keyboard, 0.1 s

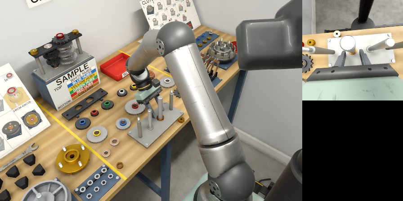R 2 770 720, 38 87 -33, -66 0 -75, 43. Base. Camera 816, -2 70 72, 100 3 0

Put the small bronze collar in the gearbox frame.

> a10 r8
